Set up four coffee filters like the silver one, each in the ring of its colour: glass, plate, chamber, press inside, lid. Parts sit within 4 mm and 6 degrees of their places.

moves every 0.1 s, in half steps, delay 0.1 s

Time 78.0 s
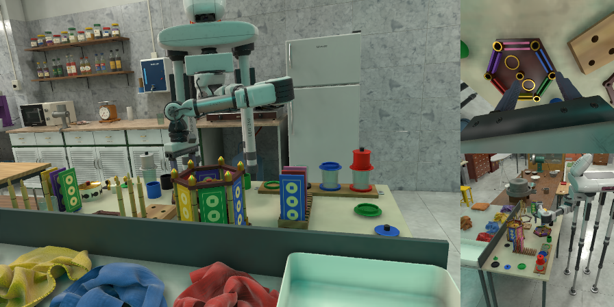C514 R449585514504600497436500423071e534518514

R396510547503500506500
R402512549
R412512546502500504500
R437516536e425528472
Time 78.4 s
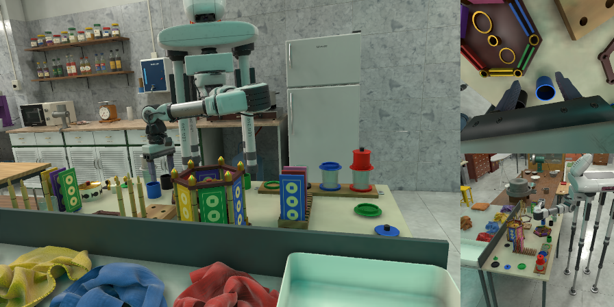C514 R430587523502600498436500423071e517521504

R462516521e455526486
R483512510e481510494
hold
R500500500
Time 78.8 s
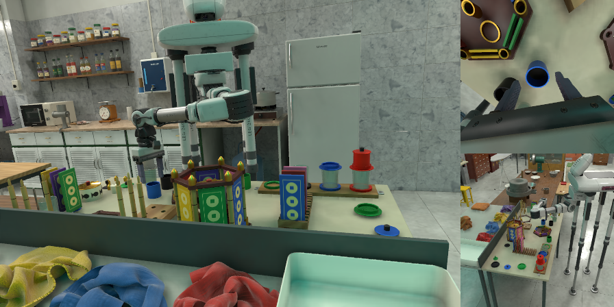C514 R420591528501600499436500423071e505525499

hold
R500502500
R500512500502502502500
R500524500
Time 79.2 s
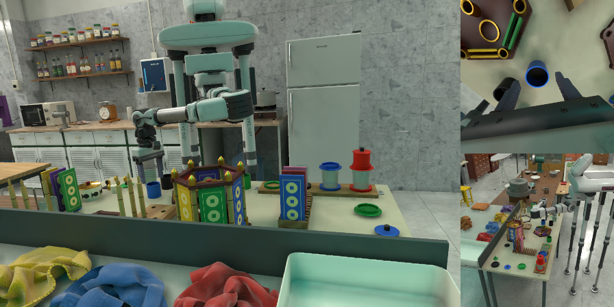C514 R420591529501600499436499423071e506525500

R500530500
R500532502500500500476
R500528500
R500520500
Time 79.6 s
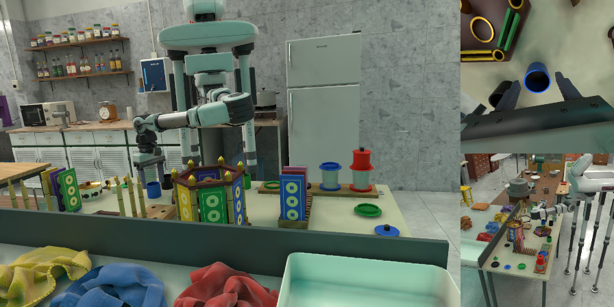C514 R421597529500600500436500423071e506528500

R500510500
R500504502
hold
hold
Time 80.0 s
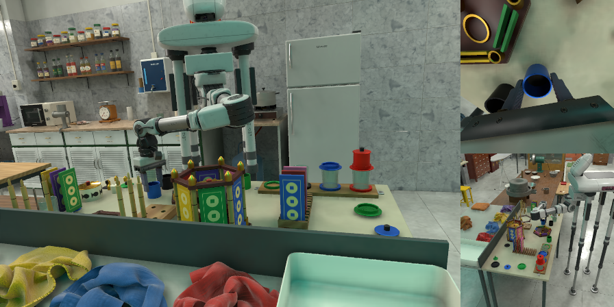C514 R421599529500600500436500423051e506529500

hold
R500500500500500500495
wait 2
R502478498
R508454495
R531438483
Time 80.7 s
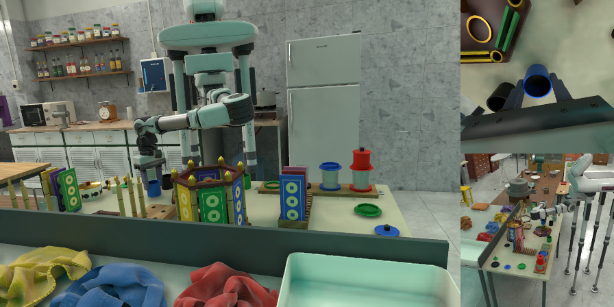C514 R421595528500600500436500423050e507526500

R556436471e574466526
R579444461
R591454456
R599466455
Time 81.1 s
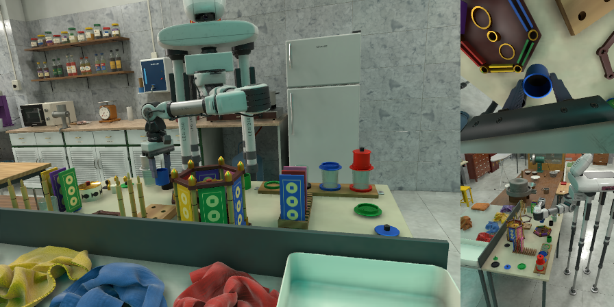C514 R434584522500600500436499423050e520521505

R601472457
R603478461e602494586
R605482463
R607486465
